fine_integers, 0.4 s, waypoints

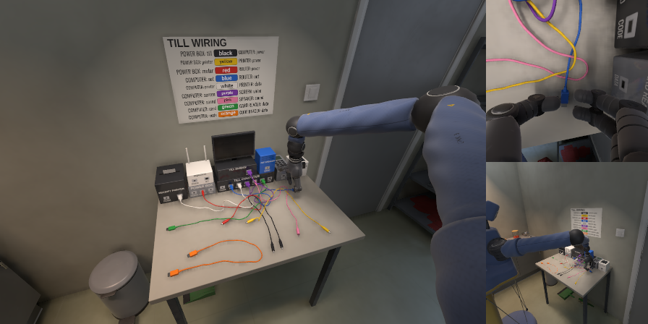R 835 -527 835, 8 -16 -98, 97 -22 11, 19, tips 0 -22 159, 15 20 160, -15 20 160. Base. Head -17 32. Camera 142 -34 1500, 81 -24 -54, -29 -96 0
83547,-52661,83493,23278,18467,-554,1913,0,-2172,15864,1517,1952,16031,-1517,2031,15972,0,0,0,-2960,5608

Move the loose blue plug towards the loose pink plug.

83075,-52167,80771,23281,18460,-311,1898,0,-2230,15868,1517,2060,16010,-1517,2040,15965,-2,9,-5,-2958,5609
